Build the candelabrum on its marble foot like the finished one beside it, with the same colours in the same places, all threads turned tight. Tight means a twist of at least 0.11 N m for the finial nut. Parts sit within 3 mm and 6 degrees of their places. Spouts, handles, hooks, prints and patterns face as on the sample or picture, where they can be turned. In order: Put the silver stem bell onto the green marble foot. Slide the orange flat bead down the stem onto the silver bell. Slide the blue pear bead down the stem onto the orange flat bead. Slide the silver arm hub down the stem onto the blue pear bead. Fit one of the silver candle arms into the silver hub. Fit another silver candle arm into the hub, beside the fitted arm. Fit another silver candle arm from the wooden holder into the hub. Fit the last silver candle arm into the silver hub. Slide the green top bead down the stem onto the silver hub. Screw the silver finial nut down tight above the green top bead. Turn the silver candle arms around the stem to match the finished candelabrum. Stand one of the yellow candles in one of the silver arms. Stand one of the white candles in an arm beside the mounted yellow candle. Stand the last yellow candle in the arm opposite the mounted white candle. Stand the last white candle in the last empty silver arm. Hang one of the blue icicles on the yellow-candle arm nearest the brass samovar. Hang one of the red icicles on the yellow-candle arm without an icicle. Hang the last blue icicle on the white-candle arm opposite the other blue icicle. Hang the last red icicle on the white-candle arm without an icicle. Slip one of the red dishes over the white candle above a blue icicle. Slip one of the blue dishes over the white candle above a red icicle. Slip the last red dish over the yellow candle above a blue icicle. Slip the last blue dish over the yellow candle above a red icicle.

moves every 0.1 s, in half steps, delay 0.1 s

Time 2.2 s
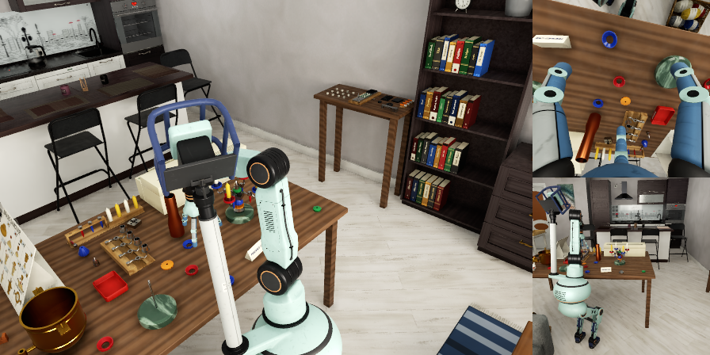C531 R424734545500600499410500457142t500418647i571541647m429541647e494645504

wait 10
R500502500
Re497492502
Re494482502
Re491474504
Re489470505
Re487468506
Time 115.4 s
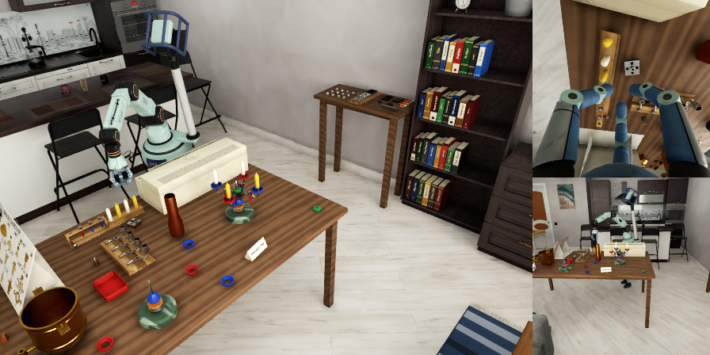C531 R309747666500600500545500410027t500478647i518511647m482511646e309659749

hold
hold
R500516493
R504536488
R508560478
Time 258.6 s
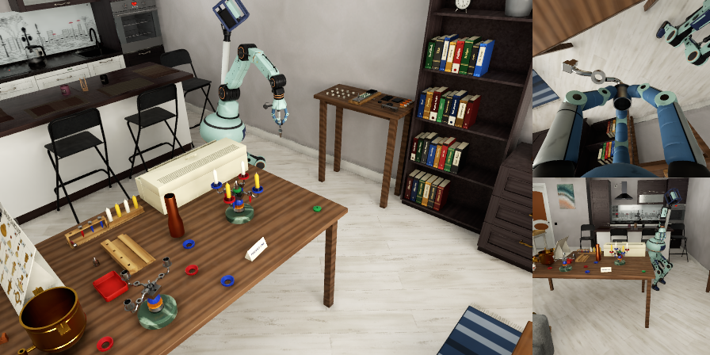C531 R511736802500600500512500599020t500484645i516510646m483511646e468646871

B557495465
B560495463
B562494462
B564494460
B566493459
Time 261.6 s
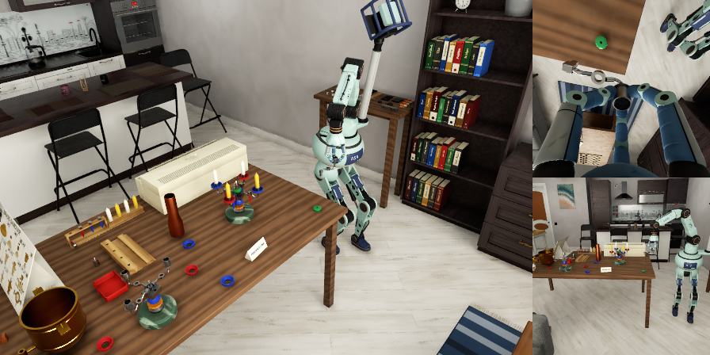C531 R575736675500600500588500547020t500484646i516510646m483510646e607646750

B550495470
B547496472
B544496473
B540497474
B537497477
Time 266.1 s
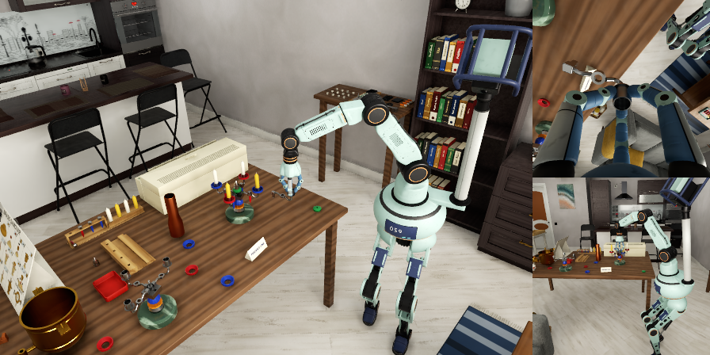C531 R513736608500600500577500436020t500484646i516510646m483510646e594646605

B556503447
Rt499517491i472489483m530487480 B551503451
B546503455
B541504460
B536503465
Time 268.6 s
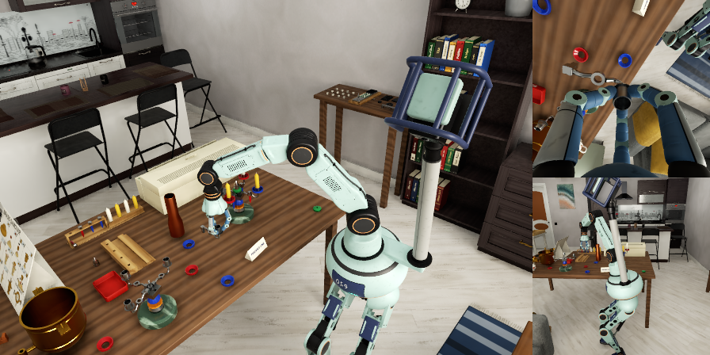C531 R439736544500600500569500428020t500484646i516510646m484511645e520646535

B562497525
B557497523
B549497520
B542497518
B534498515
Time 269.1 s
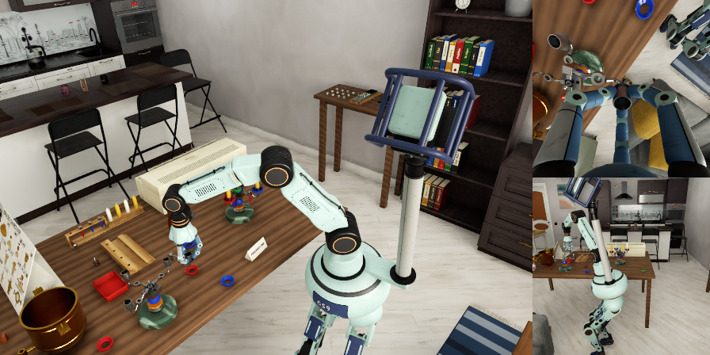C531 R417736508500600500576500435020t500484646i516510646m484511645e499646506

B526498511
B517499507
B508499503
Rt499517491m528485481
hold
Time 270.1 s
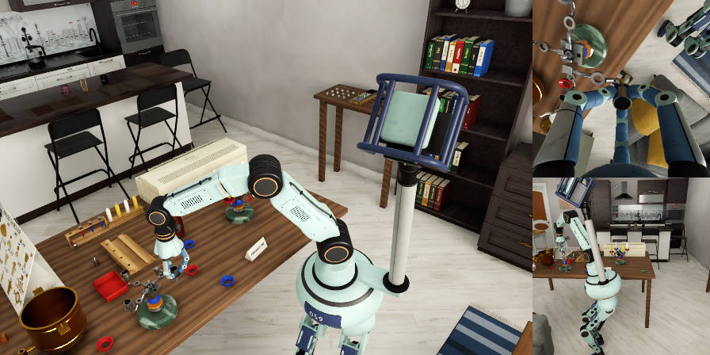C531 R409739495500600500580499440020t500484646i516510646m484510645e490648495

R492572505499478498500
R497562502499482498500
R500542500497486499500
R500520500
R501506502500498500500
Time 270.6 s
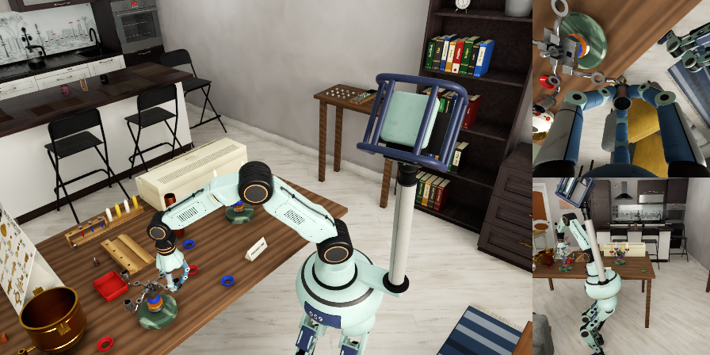C531 R408753495502600498588497453020t500484646i516510646m484510645e484652495

hold
R500498500
hold
hold
R490502506501506502500
R480504510501510502500
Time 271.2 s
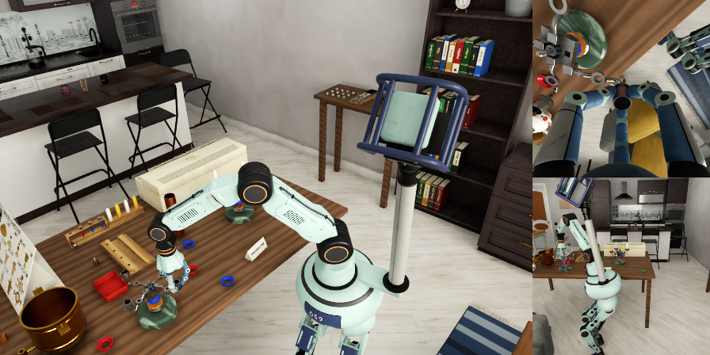C531 R408754496502600498588497453020t500484646i516510646m484511645e484653495

R479508511501510502500
R482510509501508502500
hold
hold
R500500500
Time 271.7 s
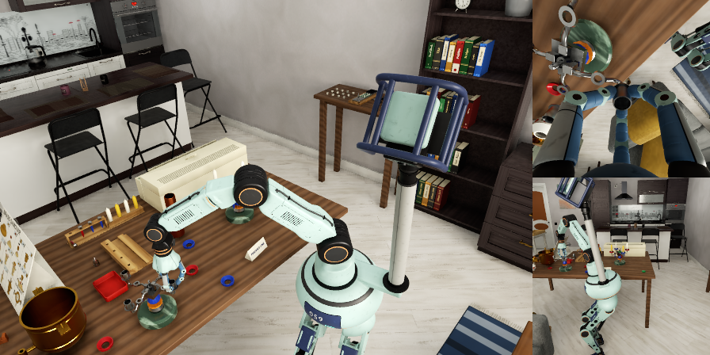C531 R403755498501600499585499447020t500484646i516510646m484510645e481655496

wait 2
R500502500
R501504502500498500500
R501506502
R500508500
R500512500
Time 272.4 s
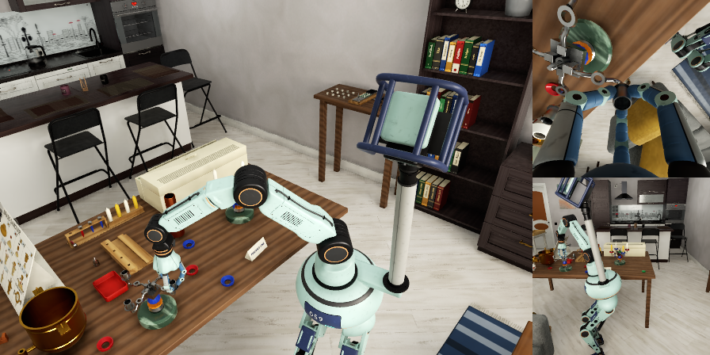C531 R403757498501600499585498448020t500484646i516510646m484510645e480656496

R500516500
R500518500
R500516500t499518490i471489482m528485481
R500510500
hold
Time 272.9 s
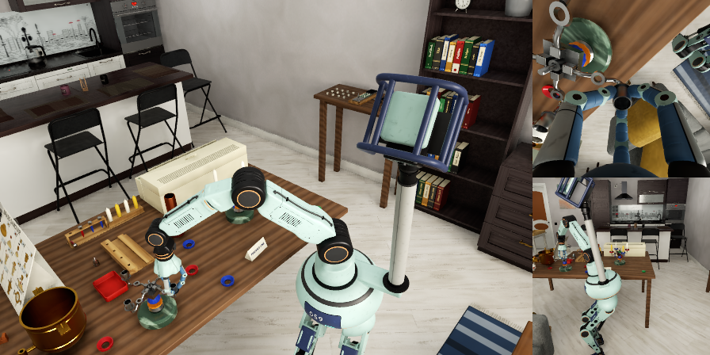C531 R403761498501600499585498448020t500484646i516510646m484510645e479657496

hold
hold
Rt500509496i484494493m515492493
Rt500501500i499500500m501500500
Rt500498500i502501500m498501500
Rt500496500i503502500m497501500
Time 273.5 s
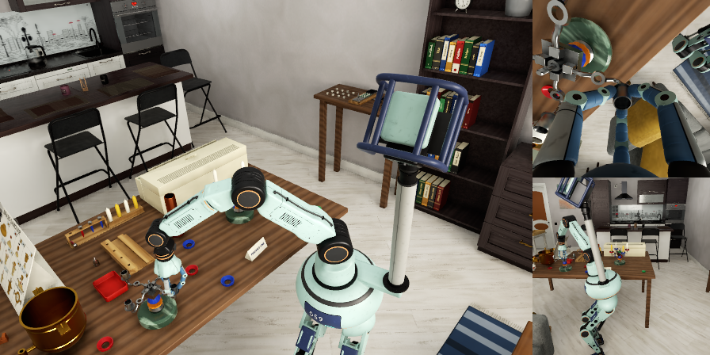C531 R403761498501600499585499448023t500483646i517510647m482511646e479657496

hold
hold
Ri500500499
Rm502500499
Rm502499499
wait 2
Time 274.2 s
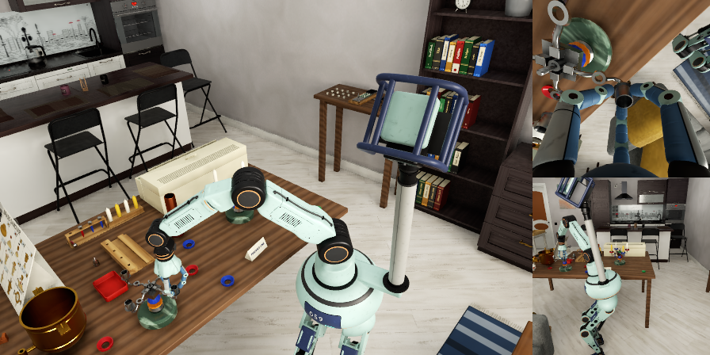C531 R403761498501600499585499448028t500479646i520512646m481512646e479657496

R502478503500502500500t500488500i511506500m490506500
R510460512500508500500t500487501i513507500m487507501
R535468539500514500500t500489500i509505500m490505501
R559488566499518498500
R570502579500520500500t500498500
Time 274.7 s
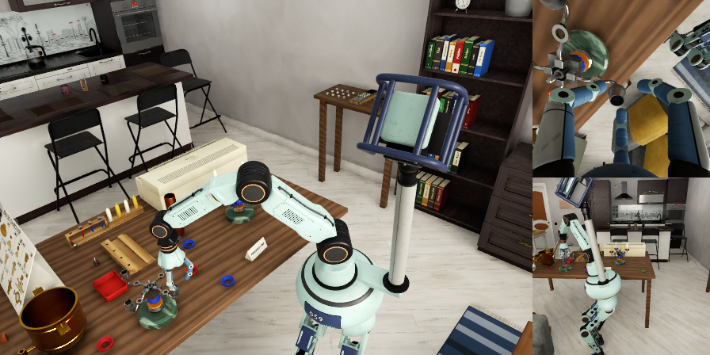C531 R408755504501600499582499442052t500467647i530518646m470517647e483653497

R575512583502520499500
R575516583502520499500
R574514581502520499500
R575514583502522499500
R574514581500522500500
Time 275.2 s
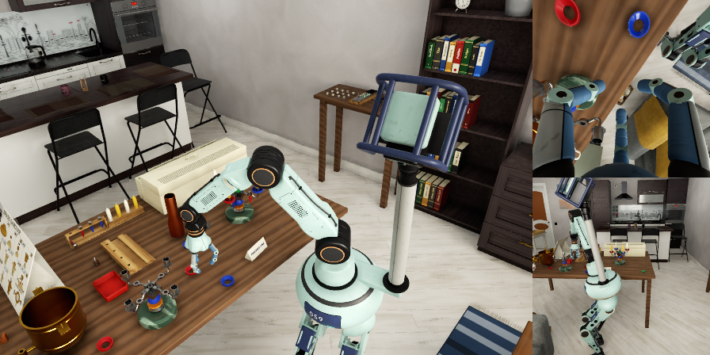C531 R428758526501600499569499427053t500466647i530518646m470517647e493645505

R574516581500520500500
R575516583502520499500
R572516582502520499500
R573514584502522499500
R575514583502522499500
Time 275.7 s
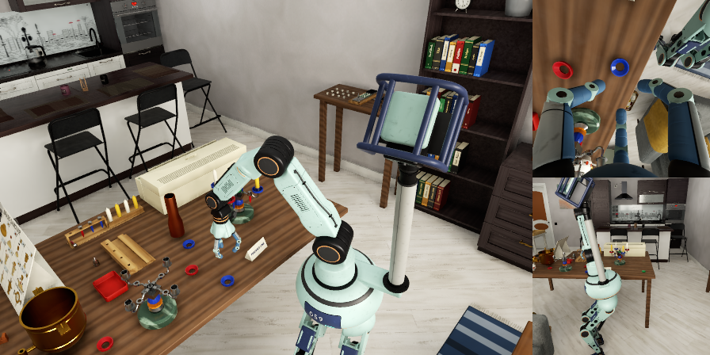C531 R448763549500600498553499415053t500466647i530518646m470517647e499641513

R575516583502520499500
R575516583501520497500
R574516581501520497500
R574516581502520499500
R575516583502520499500
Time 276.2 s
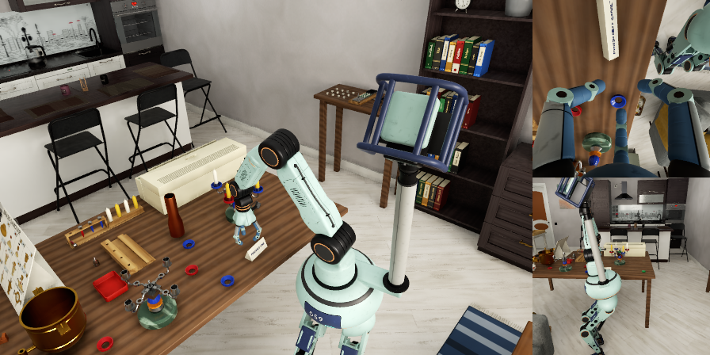C531 R468767571500600498536498407053t500466647i530518646m470517647e503640525

R575516583502522499500
R574516586502522499500
R573516584502520499500
R574516581502520499500
R575514583502522499500
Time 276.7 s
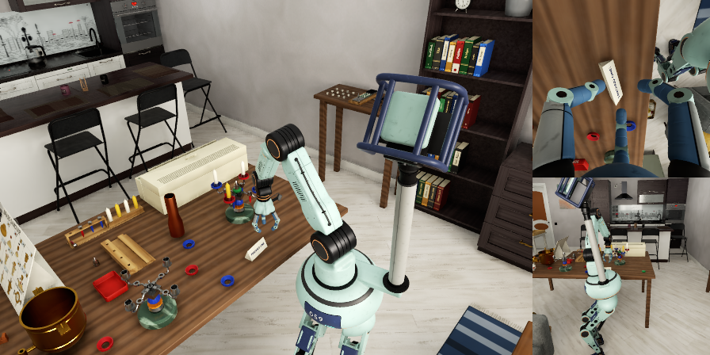C531 R487771594499600498516498401053t500466647i530518646m470517647e509643541

R574514581502520499500
R572516582503520498500
R572516582503520498500
R575516583502520499500
R575516583502522499500
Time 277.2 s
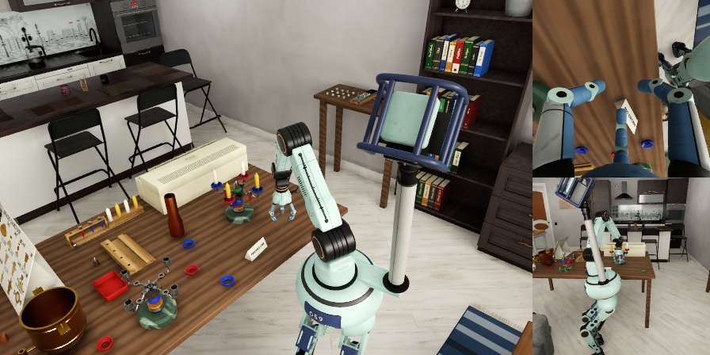C531 R507775617500600499497499400053t500466647i530518646m470517647e517648558

R574516581502522499500
R574516581502520499500
R575516583502520499500
R574514581502520499500
R572514579502520499500
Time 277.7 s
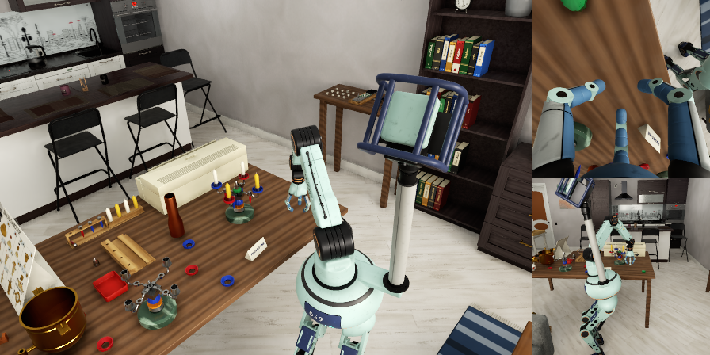C531 R527780639500600499477499403053t500466647i530518646m470517647e529658574

R574516581502522499500
R574518581502522499500
R572522579502520499500
R559540566502520499500
R545558552502518499500
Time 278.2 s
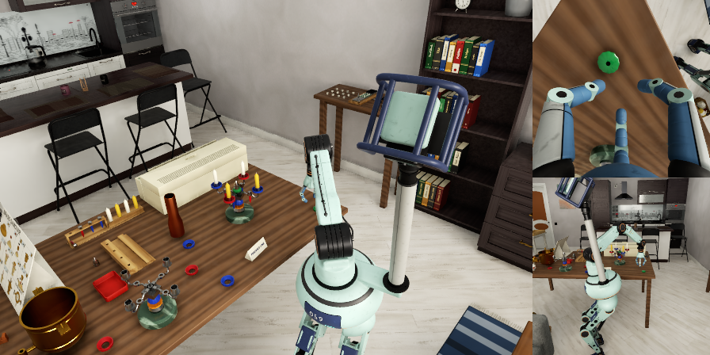C531 R546785661500600499459499409053t500466647i530518646m470517647e541674587

R526558529502514499500
R509544511502510499500
R501522502
hold
hold
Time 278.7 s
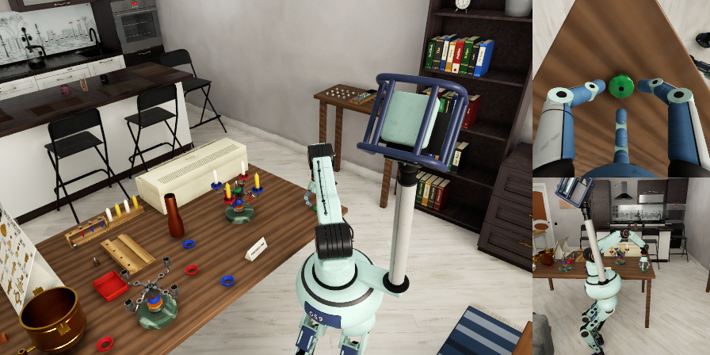C531 R551796667500600500450500413053t500466647i530518646m470517647e545687594

hold
R499516503
R499532503
R500534500
R500526500
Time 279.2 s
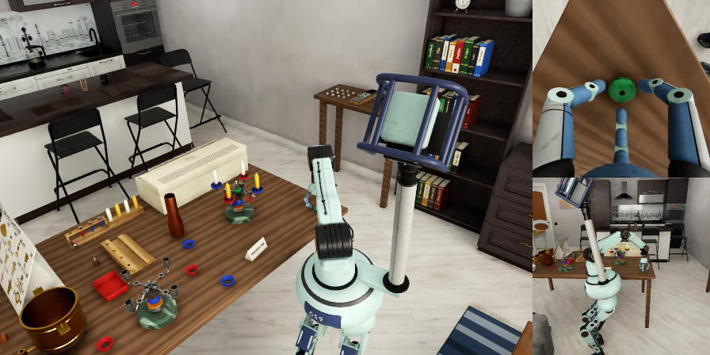C531 R551800667500600500450500413053t500466647i530518646m470517647e545689595

R500514500
hold
hold
Rt500505500i496497500m504498500
hold
Rt500505500m504498500
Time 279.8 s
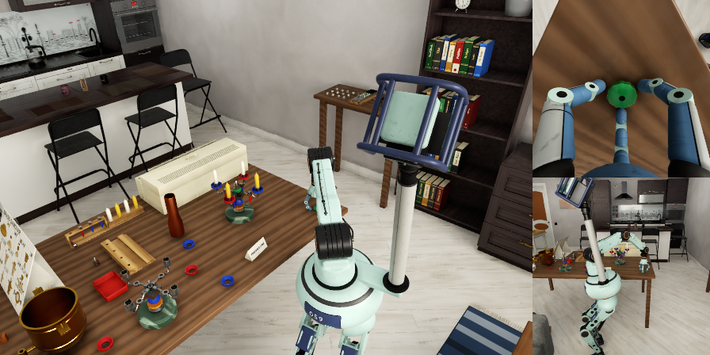C531 R551803667500600500450500413052t500467647i530517646m470517647e545691596

Rt500505500i496498500m504497500
Rt500505500i496498500m504497500
Rt500505500i496498500m504498500
Rt500501499i499499499m502499499
Rt500506498i492495497m508496497
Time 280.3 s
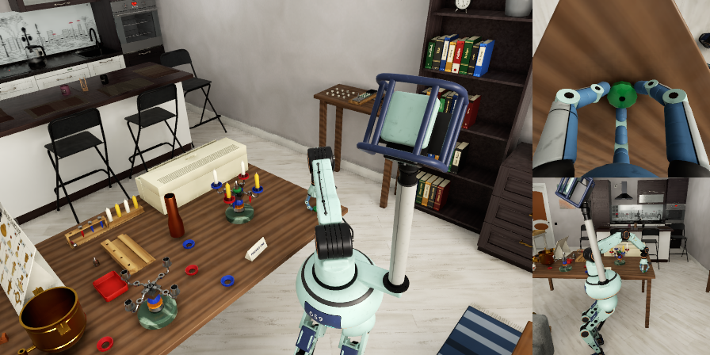C531 R551803667500600500450500413040t500473647i525515647m475514647e545691596

Rt500511496i486491494m514492494
Rt500514494i483490492m517490492
hold
Rt500513495m516491493
hold
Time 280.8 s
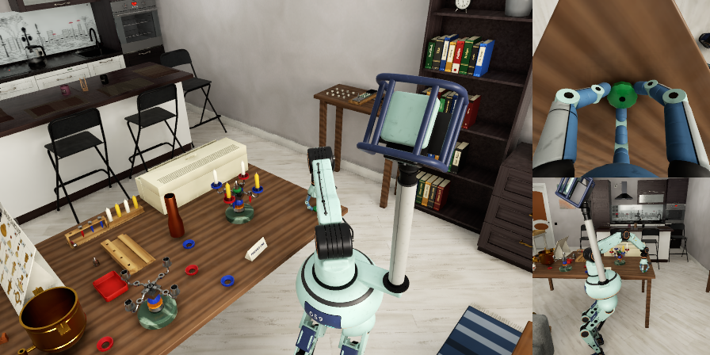C531 R551803667500600500450500413038t500474646i524514646m477513646e545691596

hold
R497478499
R491454494
R473434477
R454430458
R435442444
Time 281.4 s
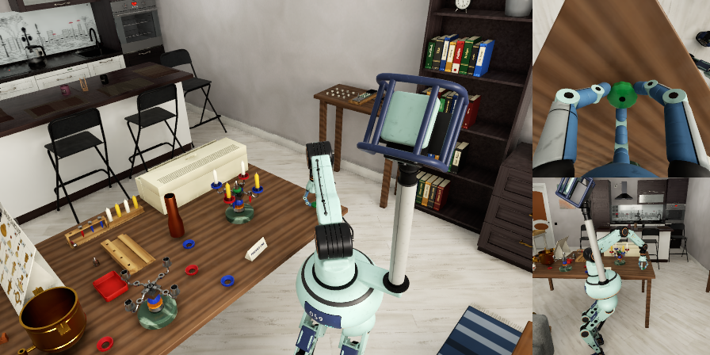C531 R547792664500600500450500413038t500474646i524514646m477513646e544684593

R425462434
R421472432
R420474430
R418474429
R418476429
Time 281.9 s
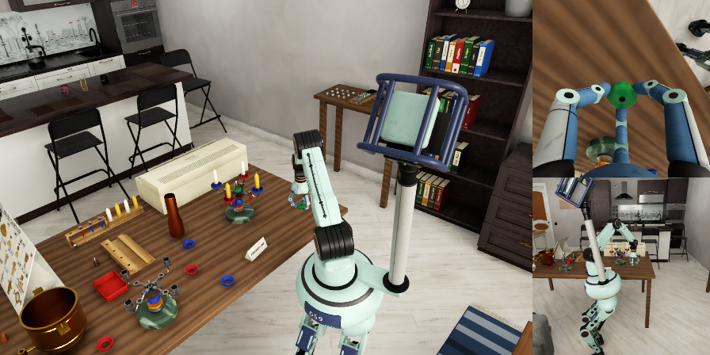C531 R527783645501600500450501413038t500474646i524514646m477513646e531665581

R420476430
R418474432
R420474430
R420476430
R420476430
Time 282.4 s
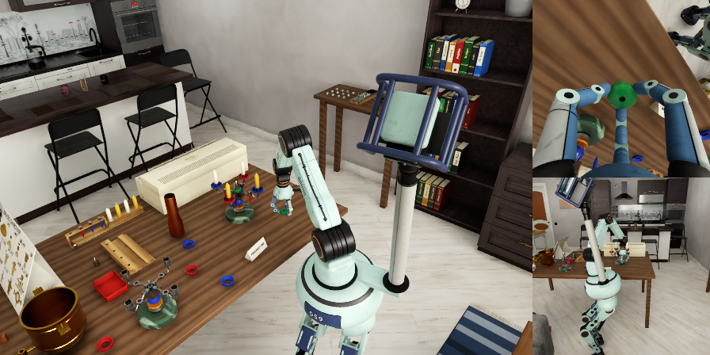C531 R505776626501600500450501413038t500474646i524514646m477513646e518654566

R421476432
R421474432
R420474430
R418476429
R417476430499500503500
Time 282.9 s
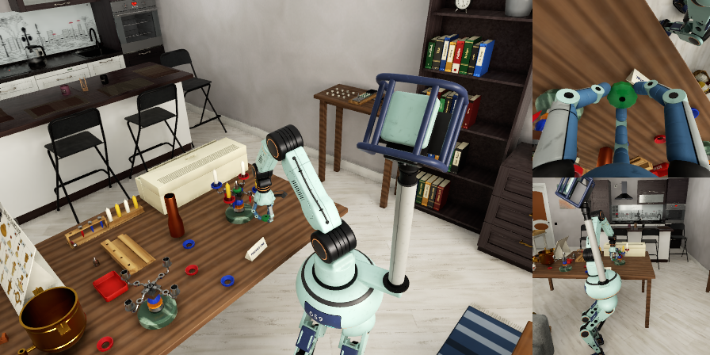C531 R484769606501600500450501413038t500474646i524514646m477513646e509647550

R418474429
R420474430
R420474430
R418476432
R420476430
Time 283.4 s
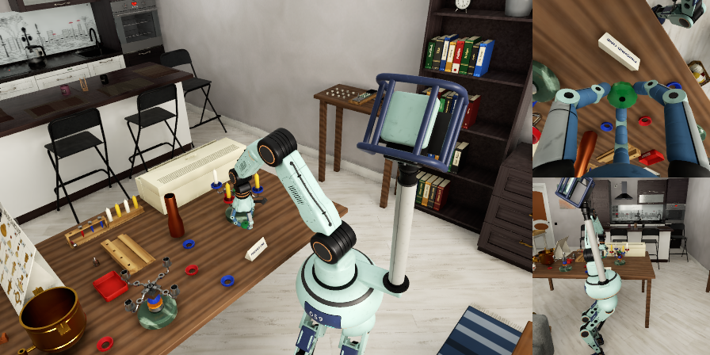C531 R462762587501600501450501413038t500474646i524514646m477513646e502644535

R420476430
R420476430
R420476430
R421474432
R420474430
